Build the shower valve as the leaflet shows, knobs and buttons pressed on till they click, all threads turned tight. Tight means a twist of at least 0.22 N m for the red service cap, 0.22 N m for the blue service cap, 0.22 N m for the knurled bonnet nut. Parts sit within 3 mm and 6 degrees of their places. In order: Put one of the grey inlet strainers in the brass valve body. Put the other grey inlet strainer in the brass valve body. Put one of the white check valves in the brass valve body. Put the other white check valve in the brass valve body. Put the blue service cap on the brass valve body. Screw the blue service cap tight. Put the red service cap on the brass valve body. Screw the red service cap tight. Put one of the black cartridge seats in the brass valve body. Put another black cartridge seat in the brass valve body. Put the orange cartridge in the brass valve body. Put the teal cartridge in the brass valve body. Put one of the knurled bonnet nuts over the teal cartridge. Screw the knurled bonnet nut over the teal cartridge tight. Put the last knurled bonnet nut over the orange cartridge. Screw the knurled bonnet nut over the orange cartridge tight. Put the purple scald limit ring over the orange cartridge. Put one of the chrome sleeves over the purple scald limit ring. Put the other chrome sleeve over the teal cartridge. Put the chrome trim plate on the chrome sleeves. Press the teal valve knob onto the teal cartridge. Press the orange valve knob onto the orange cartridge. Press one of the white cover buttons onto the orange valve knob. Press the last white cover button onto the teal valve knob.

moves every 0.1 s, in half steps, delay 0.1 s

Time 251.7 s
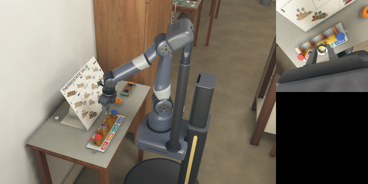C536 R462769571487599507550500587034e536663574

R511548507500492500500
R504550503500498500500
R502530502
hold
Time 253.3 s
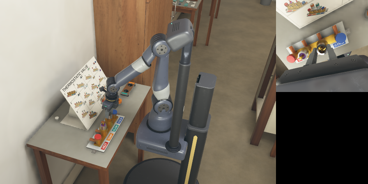C536 R464780572488599507545500589034e532663574

R500512502
R500512502
hold
hold
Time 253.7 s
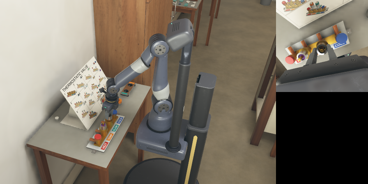C536 R464782572488599507545500589034e530663574

hold
R502504500
R502510502
R500508502
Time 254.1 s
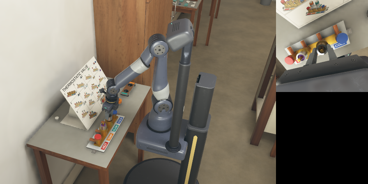C536 R464783572487599507545500589034e529663574

hold
hold
hold
R502500500500500500540
hold
